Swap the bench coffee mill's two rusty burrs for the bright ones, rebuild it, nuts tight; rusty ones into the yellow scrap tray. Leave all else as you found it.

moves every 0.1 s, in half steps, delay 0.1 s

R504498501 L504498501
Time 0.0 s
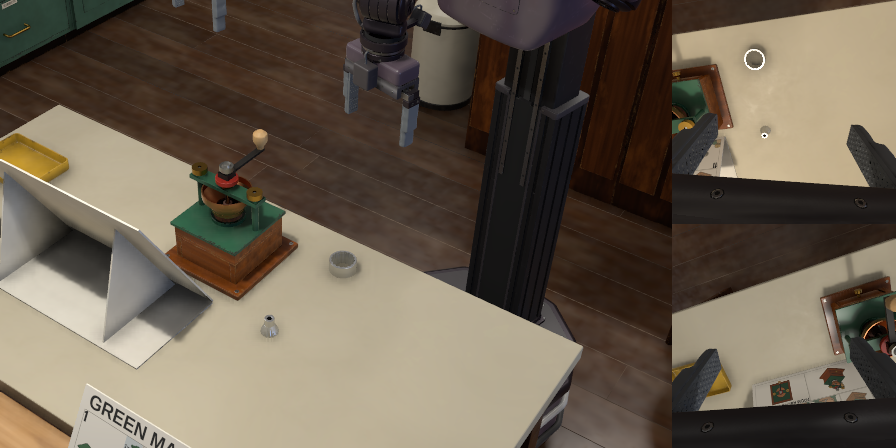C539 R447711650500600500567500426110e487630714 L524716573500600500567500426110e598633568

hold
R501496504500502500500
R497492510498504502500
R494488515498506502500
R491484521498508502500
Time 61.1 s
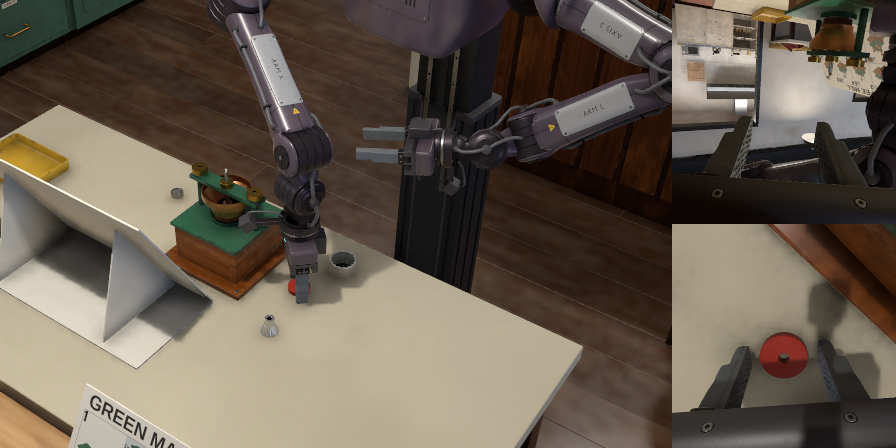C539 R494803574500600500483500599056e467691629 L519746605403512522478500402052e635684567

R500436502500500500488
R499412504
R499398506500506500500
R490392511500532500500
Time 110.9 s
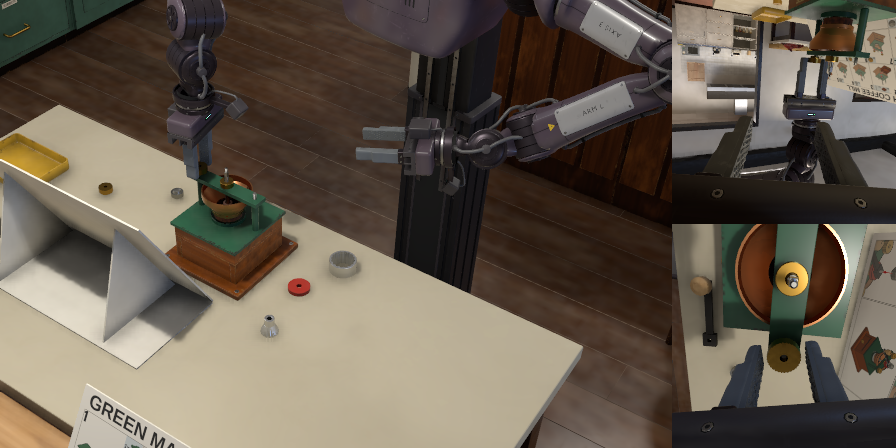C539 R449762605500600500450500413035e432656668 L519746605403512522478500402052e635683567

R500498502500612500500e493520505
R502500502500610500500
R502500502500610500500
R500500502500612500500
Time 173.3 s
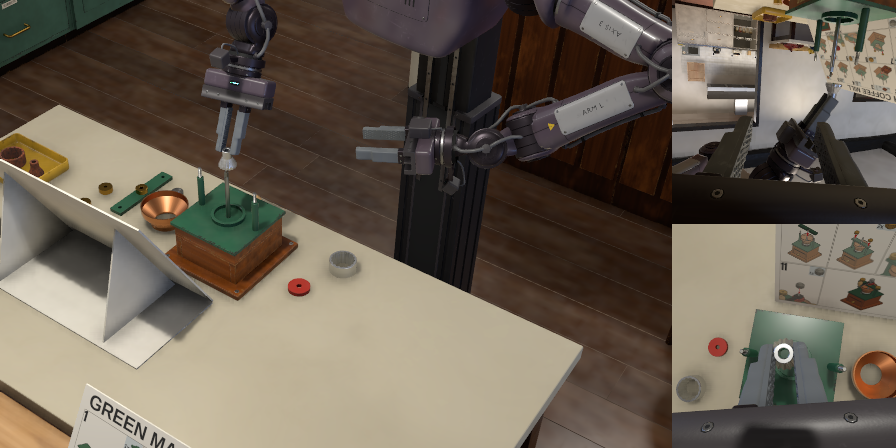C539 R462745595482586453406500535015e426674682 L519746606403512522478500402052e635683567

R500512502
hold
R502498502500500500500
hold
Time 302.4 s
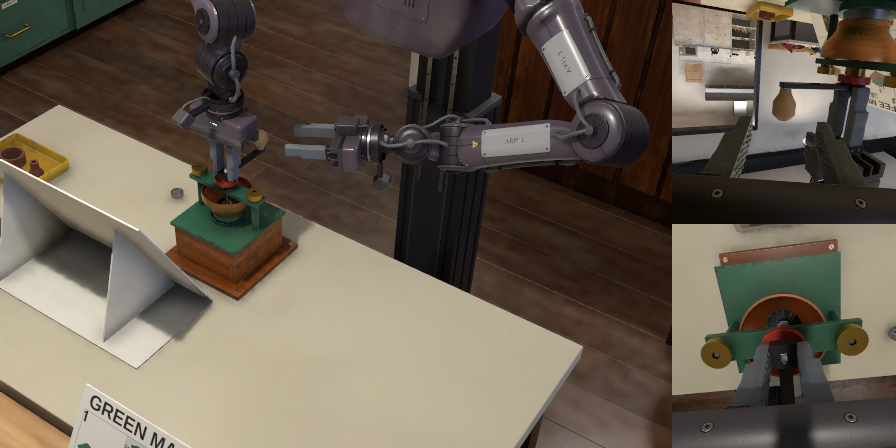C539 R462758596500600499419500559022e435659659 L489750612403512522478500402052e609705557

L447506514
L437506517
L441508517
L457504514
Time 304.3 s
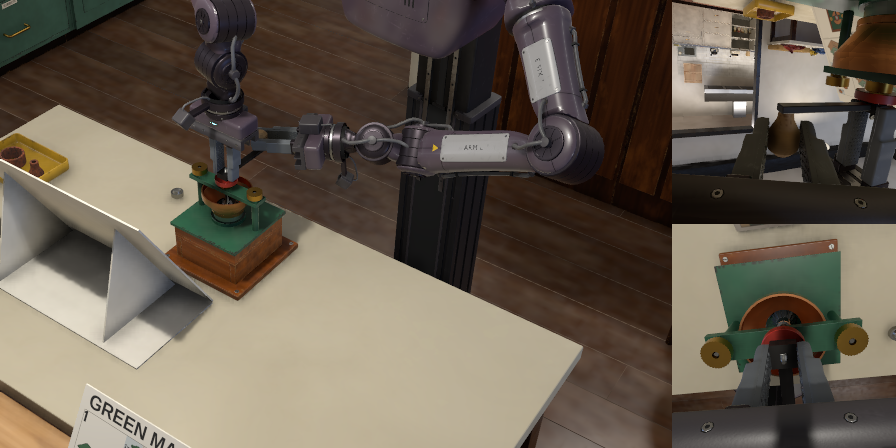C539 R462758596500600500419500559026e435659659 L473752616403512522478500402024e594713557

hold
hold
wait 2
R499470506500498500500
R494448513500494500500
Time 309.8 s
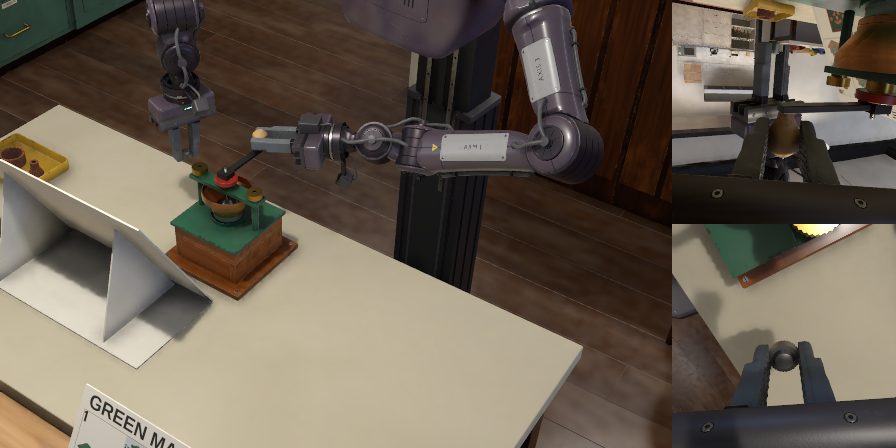C539 R441768626500600500422500437023e425668693 L473752616403512522478500402024e594713557

R551412429500414500500
R554416425500410500500
R556422422500406500500e541436415
R556432422500406500500e551430417
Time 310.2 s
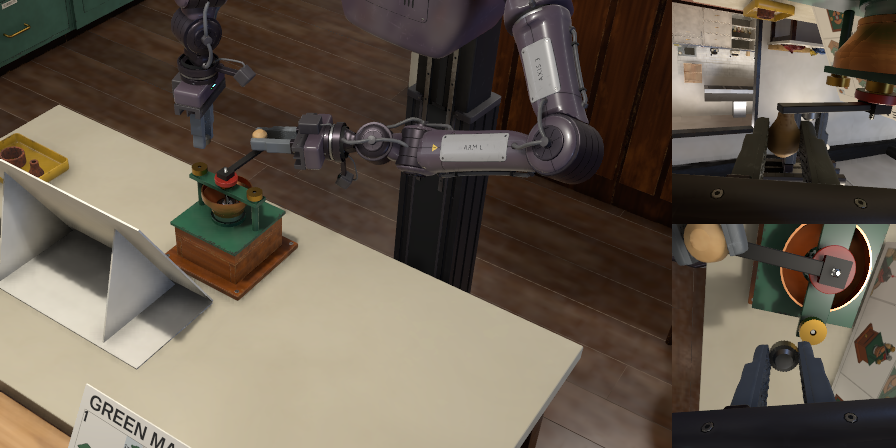C539 R452749610500600500478500402023e429656678 L473752616403512522478500402024e594713557

R549458432500420500500e547454428
R538486449500438500500
R520508475500466500500
R505518495
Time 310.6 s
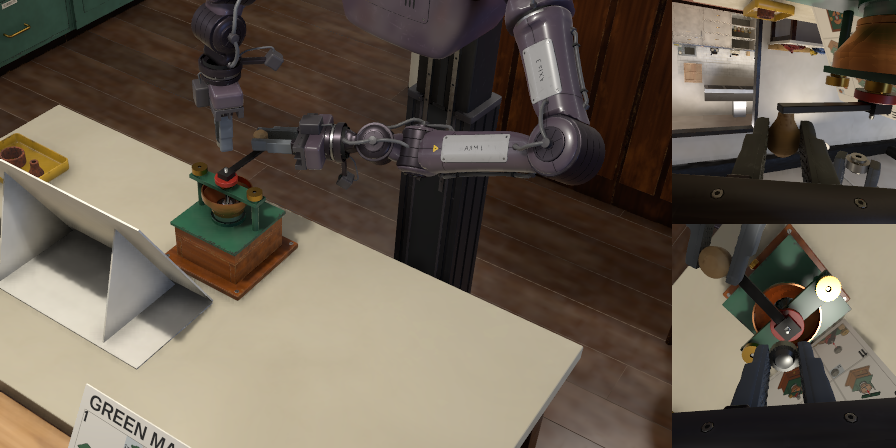C539 R462742596500600500532500405023e438645663 L473752616403512522478500403024e594713557

hold
R499502504498500500500
hold
hold
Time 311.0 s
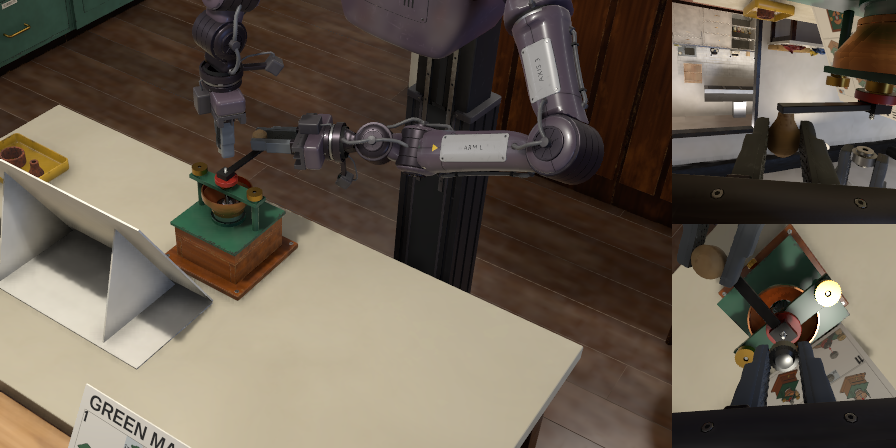C539 R462745596500600500534500406023e439647661 L473752616403512522478500402024e594713557

R500518502500492500500
R500536502500486500500
R500536502500488500500
R500522502500492500500
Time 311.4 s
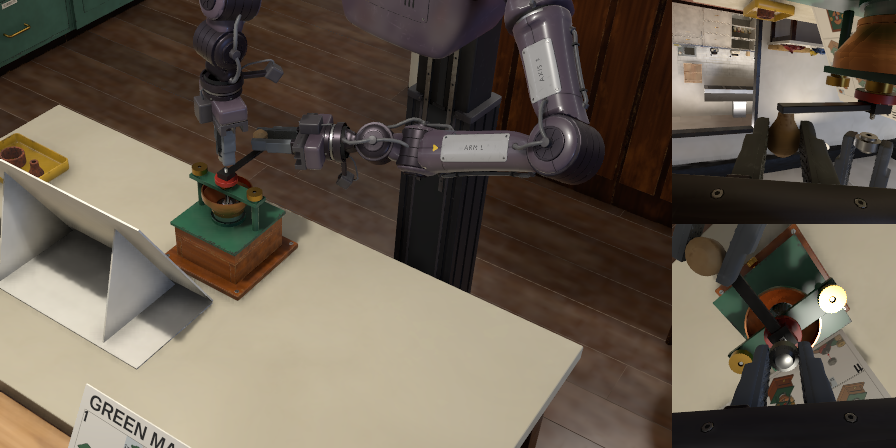C539 R462750596500600500540500408023e438648660 L473752616403512522478500402024e594713557

R500508502
R501502504500498500500
hold
hold
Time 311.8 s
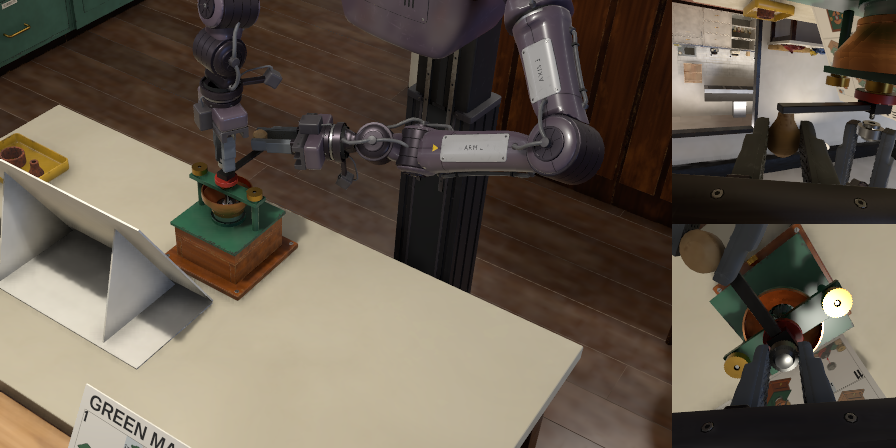C539 R462752596500600500543500410023e438650659 L473752616403512522478500402024e594713557

hold
hold
hold
R499498504
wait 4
R502500502
R502502502
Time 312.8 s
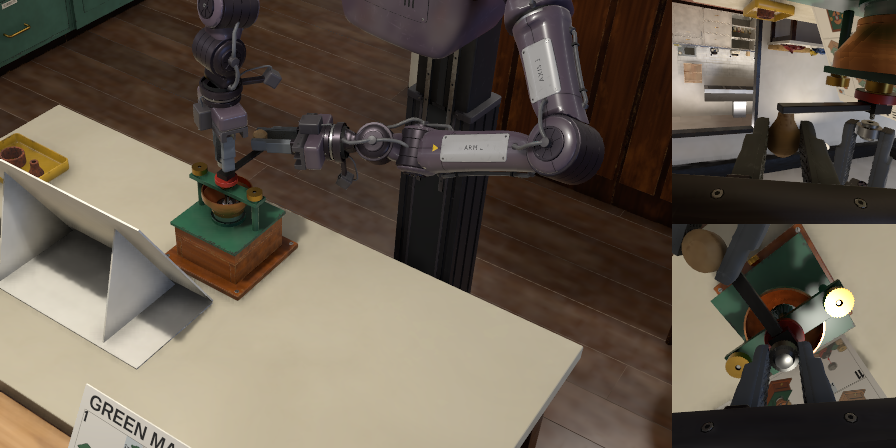C539 R461752596500600500543500409023e438650659 L473752616403512522478500402024e594713557

R502506502
R502508502
R502508502
R500506502
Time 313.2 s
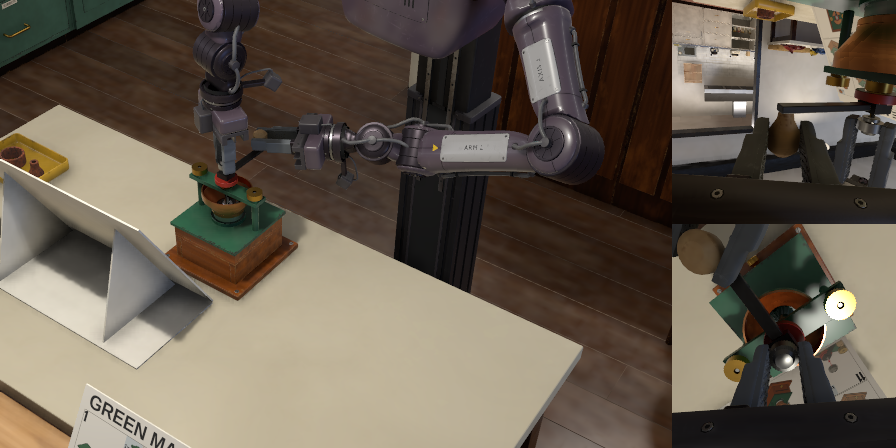C539 R462754596500600500543500410023e438651659 L473752616403512522478500402024e594713557

hold
hold
hold
R502500502500546500500
R502500502500592500500
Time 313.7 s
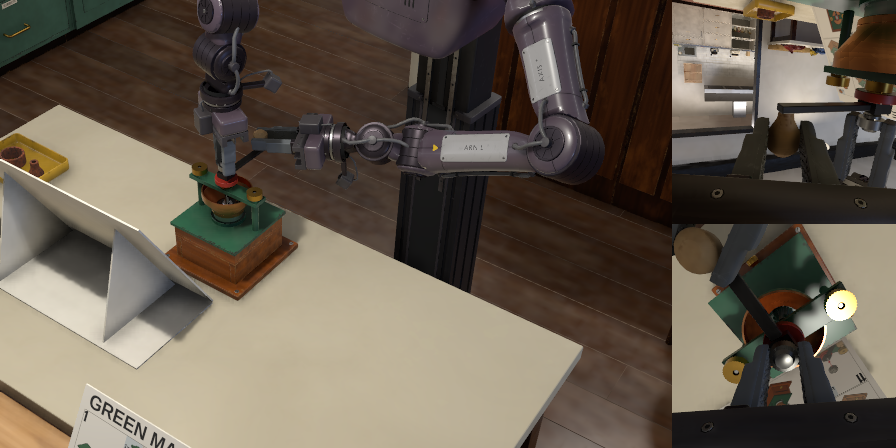C539 R462754596500600500543500410023e438651659 L473752616403512522478500402024e594713557

R500500502500610500500
R500500502500610500500
R500500502500610500500
R499500504500610502500e498506500
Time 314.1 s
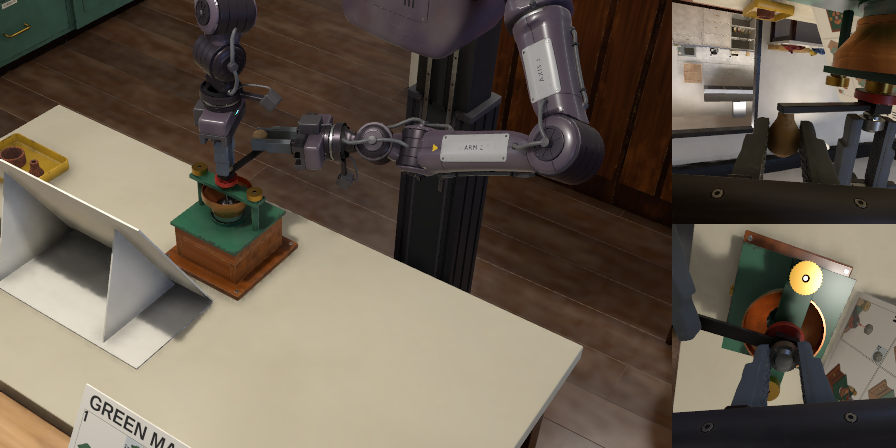C539 R462754596501600500468500405022e436657660 L473752616403512522478500402024e594713557

R499500504500610502500e503498496
R502500502500610502500e501504496
R502500502500610500500e503502494
R500500502500612500500
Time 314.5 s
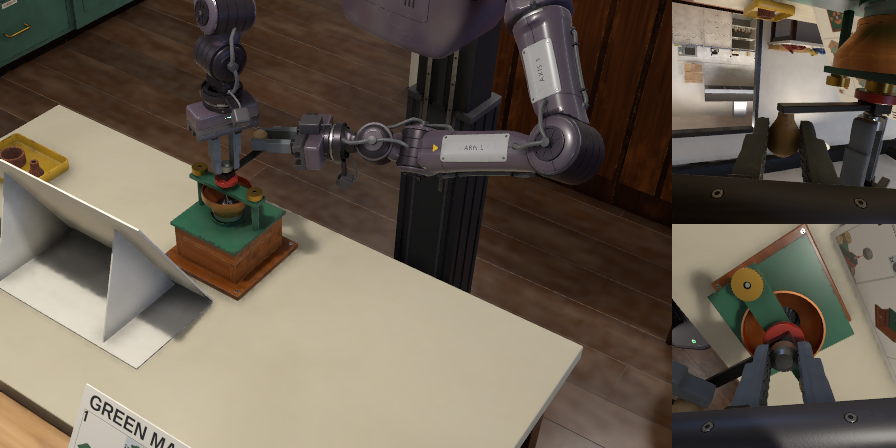C539 R462754596500600500408500460022e435658660 L473752616403512522478500403024e594713557

R500500502500610500500e503500496
R500500502500610500500
R502500502500610500500e503496496
R502500502500612500500
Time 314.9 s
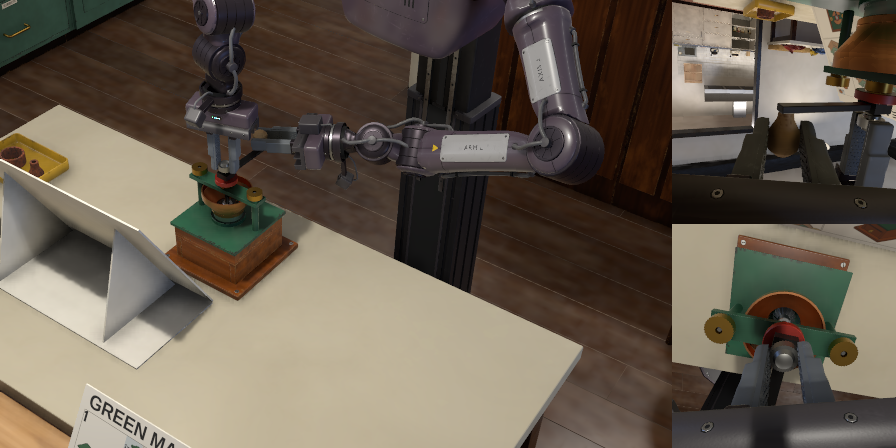C539 R462754596501600500409501541022e435659660 L473752616403512522478500402024e594713557

R502500502500610500500e503500494
R500500502500610500500e505498493
R502500502500610500500e503504494
R502500502502610500500e503502494
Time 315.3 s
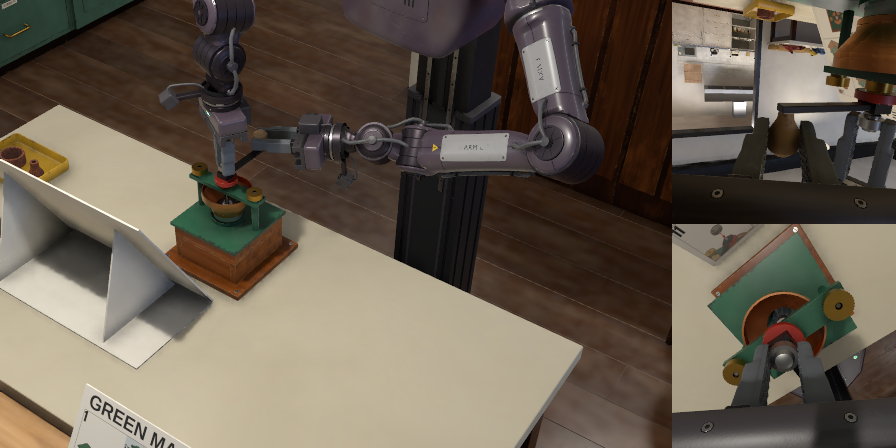C539 R462754596500600500470501595022e435658660 L473752616403512522478500402024e594713557

R500500502500610500500e503502494
R500500502500610500500e503498496
R501500504500612500500
R502500502500612500500e503500494
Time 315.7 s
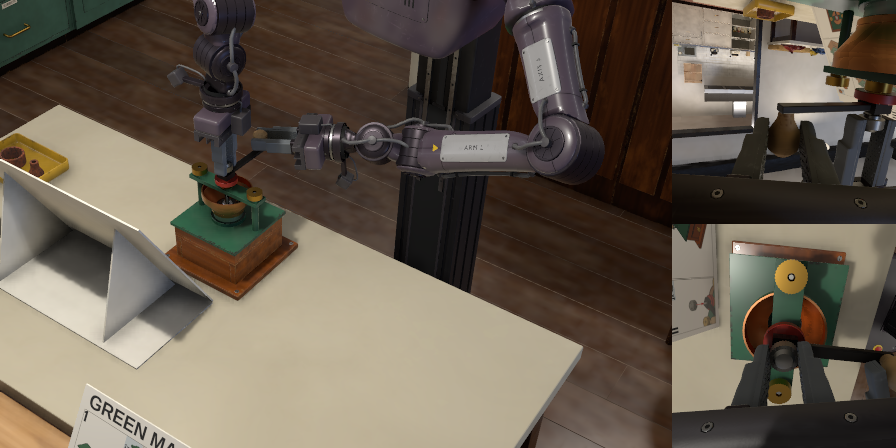C539 R461754596500600500551500586022e435658660 L473752616403512522478500402024e594713557

R500500502500610500500
R502500502500610500500e503500494
R500500502500610500500e503498496
R500500502500610500500
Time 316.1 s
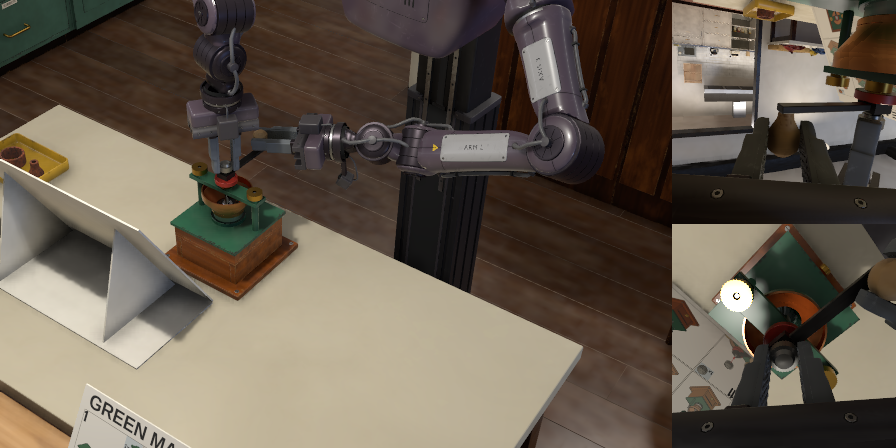C539 R462754596500600500598500519022e435658660 L473752616403512522478500402024e594713557

R500500502500610500500e496522499
R500500502500604500510
R500500502500564500500
R500500502500522500500
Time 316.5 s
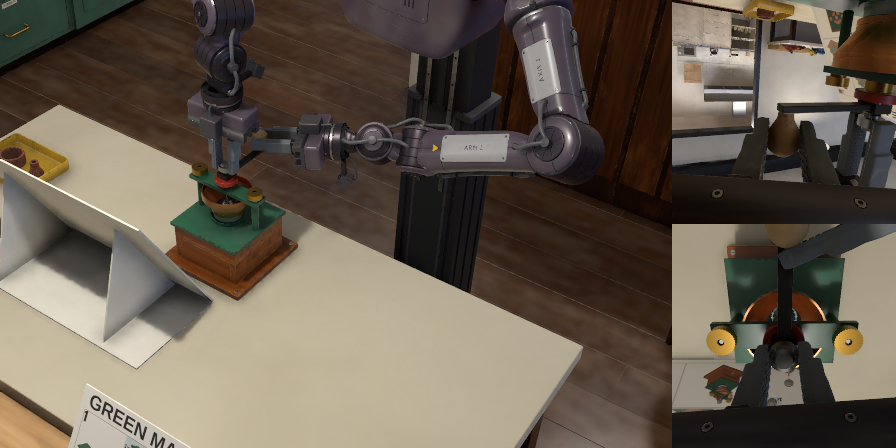C539 R462754596500600500582500442022e434661661 L473752616403512522478500402024e594713557

hold
hold
hold
hold
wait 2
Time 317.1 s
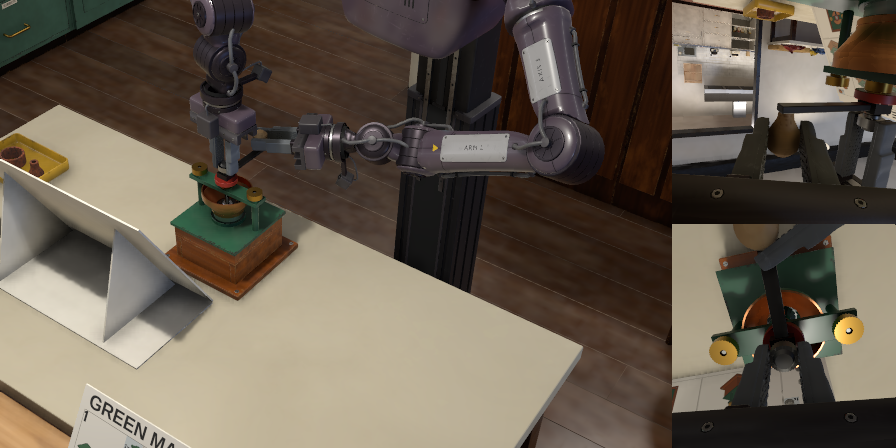C539 R462754596500600500576500435022e434662661 L473752616403512522478500402024e594713557

hold
hold
hold
R502498502500454500500
R502498502500406500500e507476495
